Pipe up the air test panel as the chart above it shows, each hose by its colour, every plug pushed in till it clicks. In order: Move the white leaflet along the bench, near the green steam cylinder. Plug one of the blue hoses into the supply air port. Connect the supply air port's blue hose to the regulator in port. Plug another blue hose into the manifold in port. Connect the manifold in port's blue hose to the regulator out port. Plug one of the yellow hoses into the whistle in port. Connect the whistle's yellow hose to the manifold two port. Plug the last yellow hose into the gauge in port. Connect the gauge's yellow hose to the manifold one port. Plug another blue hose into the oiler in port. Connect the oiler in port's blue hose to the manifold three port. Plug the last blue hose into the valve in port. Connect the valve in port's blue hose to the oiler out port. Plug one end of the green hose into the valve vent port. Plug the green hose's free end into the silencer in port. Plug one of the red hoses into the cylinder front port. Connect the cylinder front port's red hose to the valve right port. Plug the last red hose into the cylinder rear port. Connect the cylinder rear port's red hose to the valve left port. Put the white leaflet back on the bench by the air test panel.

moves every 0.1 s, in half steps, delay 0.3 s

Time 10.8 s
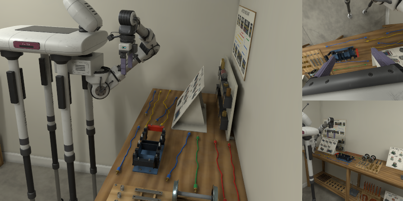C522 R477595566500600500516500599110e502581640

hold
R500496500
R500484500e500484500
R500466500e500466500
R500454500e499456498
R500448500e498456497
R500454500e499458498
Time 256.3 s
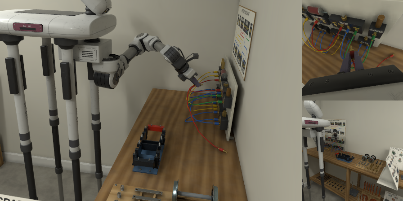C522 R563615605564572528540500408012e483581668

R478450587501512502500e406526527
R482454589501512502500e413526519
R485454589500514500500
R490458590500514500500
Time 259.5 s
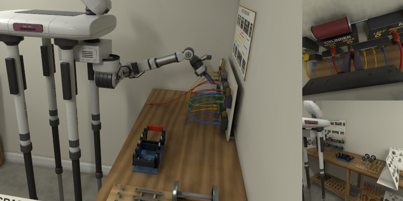C522 R599636664568572489484500401012e475625676

R514496500498504494500
R518498497
R519500496
R522500497
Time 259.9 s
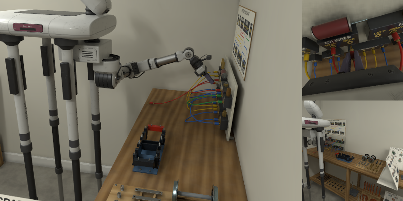C522 R600636664570571488482500402012e476625675

R522500497
R524500495
R524500495
R521500495
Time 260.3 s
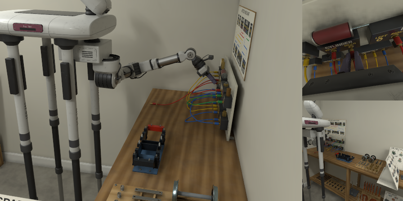C522 R604636663570571487482500402012e479625674

hold
R508500497
R503500498
R499500498
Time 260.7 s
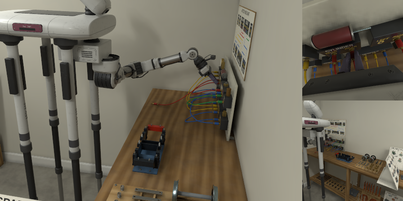C522 R606636663569571487482500402012e481624674

R496500498
hold
R496500498
hold
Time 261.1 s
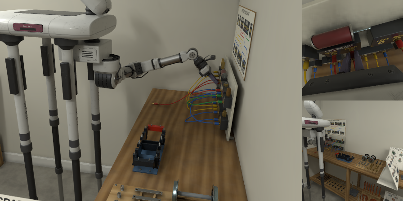C522 R606636663570570488482500402012e480624674

hold
hold
hold
hold
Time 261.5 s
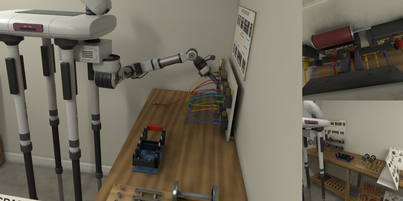C522 R606636663571570488483500402012e480625674

hold
hold
hold
hold
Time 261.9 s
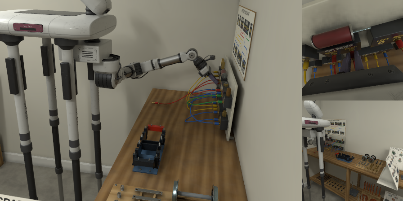C522 R606636663571570488483500402012e480625674

hold
hold
hold
hold
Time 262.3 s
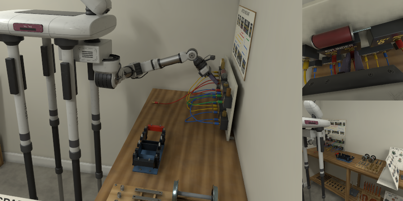C522 R606636663571570488483500402012e480625674

hold
hold
hold
hold
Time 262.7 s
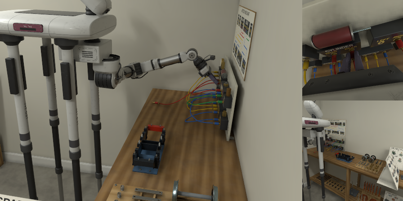C522 R606636663571570488483500402012e480625674

hold
hold
hold
R494500499500502503513
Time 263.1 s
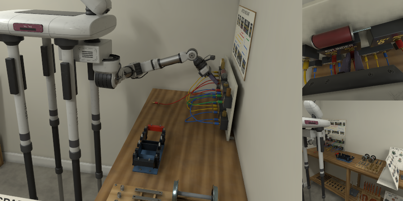C522 R606636663571570488482500402012e480625674

hold
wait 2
R497498500500500500500
hold
R497496502
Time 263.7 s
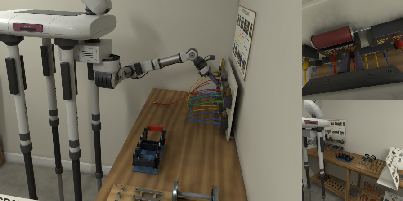C522 R605636663570570487482500402025e480625674

R488486504
R475472506
R463460507
R448458510
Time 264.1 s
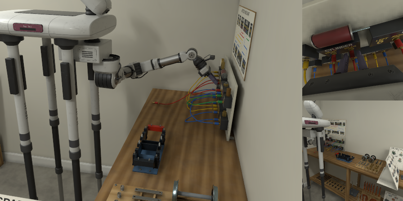C522 R604635663570570487482500402025e479624675

R432466511500500503500
R420476515
R413480515500500503500
R408482516e430510508
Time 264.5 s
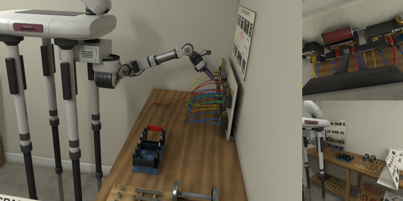C522 R595627665570570487482500402025e470621677

R408482516500498503500
R408482516501498504500
R407484517
R407484517500500503500
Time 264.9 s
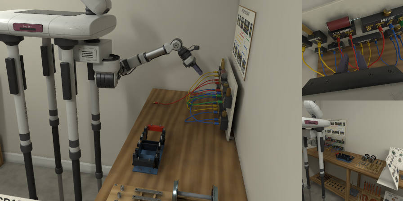C522 R576623668569571488482500402025e454623680

R408484516498500504500
R417484514501500504500
R435488512
R459492507500500503500
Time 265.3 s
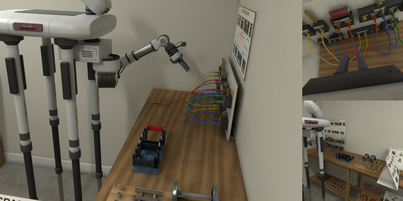C522 R553618672567573489484500401025e438624679

R480498502
hold
R498500501
hold
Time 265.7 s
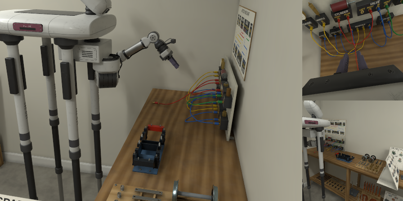C522 R543617673566574489484500401025e431624678

hold
hold
R502500499e510510500
Re517524500
hold
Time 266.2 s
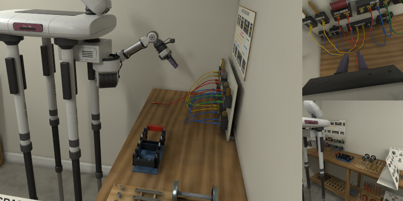C522 R543617673566574489484500401025e430624678

Re507512500
hold
hold
hold
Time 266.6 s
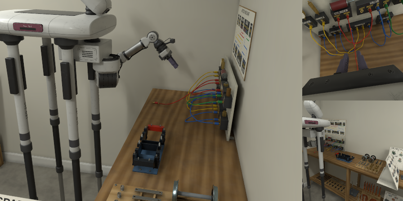C522 R543617673566574489484500401025e433628678

B499502500
B499508500
B500516500
B500523500
B500528500
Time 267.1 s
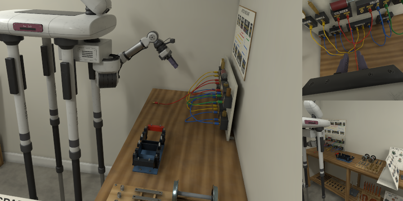C522 R543617674566574489484500401025e433628679

B500533500
B500537500
B500539500
B500540500
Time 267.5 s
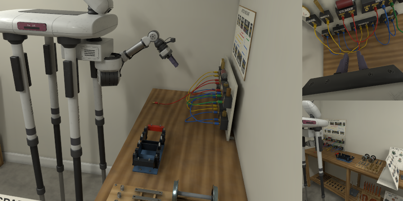C522 R544617684566574489484500401025e435628690

B499539500
B499537500
B500533500
B500528500
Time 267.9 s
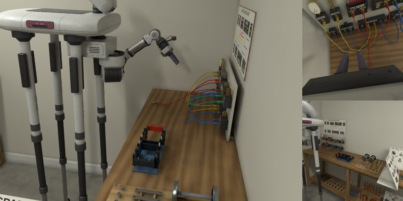C522 R547617701566574489484500401025e438628707

B500523500
B500516500
B500509500
hold
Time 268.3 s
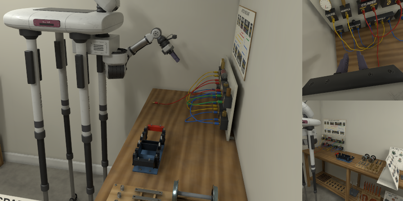C522 R549617715566574489484500401025e440628720

hold
hold
hold
hold
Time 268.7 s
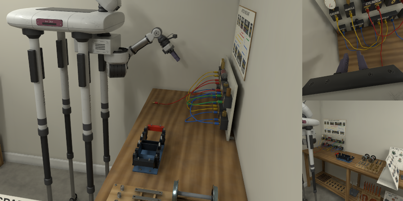C522 R550617718566574489484500401025e440628722

R495504493502510506500
R492508486502522513500
R488514479505534521500
R484520474510542525500
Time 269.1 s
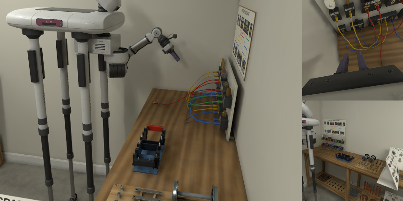C522 R549617718566575489483500401025e440627722

R483520473513546525500
R482520474513548525500
R481522477515548524500e521452505
R482522478515548521500e508434504
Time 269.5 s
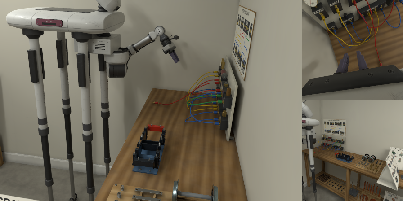C522 R547620713549584478457501410025e446622724

R483522480517548517500e503424500
R483522480518548515500e503430498
R485522479514550510500e508450497
R484522477509552506500e505464497
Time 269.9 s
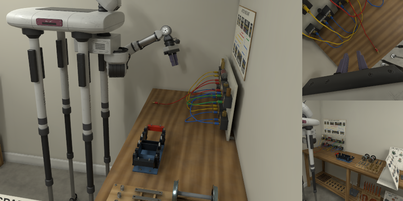C522 R543625708525593474428500431025e449609725

R487524478505554504500e504486499
R487524478504554502500e509486499
R487526478503554500500e506484498
R487524478503554500500e507494500
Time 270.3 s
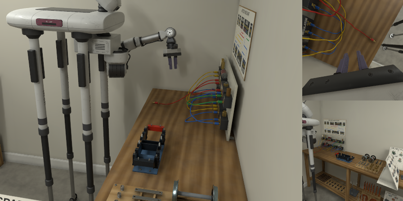C522 R540630703509597477407500463025e450601724

R488524479503554500500e509488499
R488526479503554500500e510484498
R488526479502554499500e510500500
R488526479502554499500e510498500
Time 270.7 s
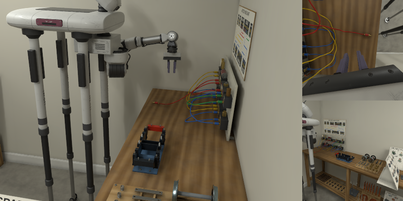C522 R537635698499597478400500503025e451599724

R489526481502554499500e510486498
R490526483500554500500e512494499
R490526483500554500500e514500500
R490526483500554500500e510484498
